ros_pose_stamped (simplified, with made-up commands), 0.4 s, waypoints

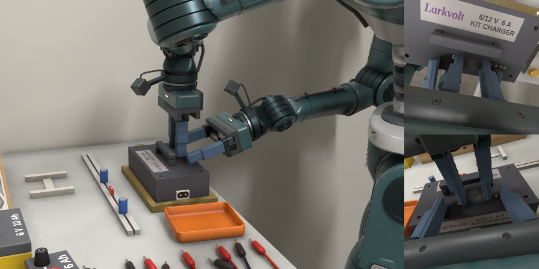R 397 132 72, 69 67 -28, 70 -72 0, 80. L 410 137 75, 1 -1 -100, 70 -71 1, 25. Base. Camera -40 1138 451, 35 -89 -30, -93 -38 3
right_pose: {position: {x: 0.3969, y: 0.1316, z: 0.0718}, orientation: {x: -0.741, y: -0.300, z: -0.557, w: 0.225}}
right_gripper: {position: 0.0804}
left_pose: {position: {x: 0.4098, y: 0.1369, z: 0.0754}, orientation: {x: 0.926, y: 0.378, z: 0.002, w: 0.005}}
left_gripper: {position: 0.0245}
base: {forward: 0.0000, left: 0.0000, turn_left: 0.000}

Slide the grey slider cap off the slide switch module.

right_pose: {position: {x: 0.3962, y: 0.1286, z: 0.0602}, orientation: {x: -0.749, y: -0.307, z: -0.545, w: 0.216}}
left_pose: {position: {x: 0.4115, y: 0.1374, z: 0.0788}, orientation: {x: 0.926, y: 0.378, z: 0.002, w: 0.005}}
left_gripper: {position: 0.0150}
base: {forward: -0.0003, left: 0.0001, turn_left: 0.001}
